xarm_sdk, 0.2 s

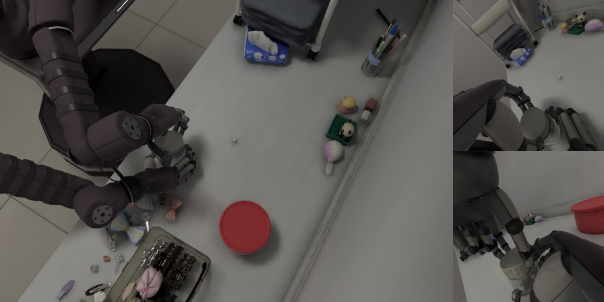R 560 -195 41, -25 84 -49, 93 34 11, 54, tips 16 8 140, 21 76 141, 4 76 141, -13 72 136, -27 70 121. L 559 -193 85, 0 0 -100, 0 -100 0, 51, tips 15 -8 139, 24 -75 140, 6 -74 140, -9 -33 66, -23 -32 60. Camera 847 -444 913, -17 33 -93, 86 51 2
right.set_servo_cartesian([560.4, -195.2, 40.8, 167.5, -60.1, 121.0])
right.set_gripper_position(398)
right.move_thumb(15.5, 7.6, 140.0)
right.move_index(21.1, 76.4, 141.2)
right.move_middle(4.1, 75.9, 141.2)
right.move_ring(-13.1, 71.7, 136.4)
right.move_little(-27.2, 70.1, 120.8)
left.set_servo_cartesian([558.8, -193.4, 85.2, -179.9, -0.1, 0.2])
left.set_gripper_position(380)
left.move_thumb(15.2, -8.4, 139.5)
left.move_index(23.8, -74.8, 140.2)
left.move_middle(5.9, -74.3, 140.3)
left.move_ring(-8.8, -32.7, 66.5)
left.move_little(-22.6, -31.9, 59.9)

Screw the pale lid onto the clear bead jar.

right.set_servo_cartesian([560.2, -194.5, 40.1, 167.6, -60.1, 120.9])
right.set_gripper_position(289)
right.move_thumb(15.4, 39.3, 133.5)
right.move_index(20.1, 56.2, 136.8)
right.move_middle(4.7, 63.3, 137.8)
right.move_ring(-12.4, 67.5, 135.3)
right.move_little(-27.2, 70.8, 120.8)
left.set_servo_cartesian([558.7, -194.1, 85.4, -180.0, -0.1, 0.2])
left.set_gripper_position(269)
left.move_thumb(17.2, -39.4, 133.4)
left.move_index(21.9, -58.1, 136.2)
left.move_middle(6.0, -56.7, 134.4)
left.move_ring(-8.8, -33.7, 62.6)
left.move_little(-22.5, -32.9, 57.0)
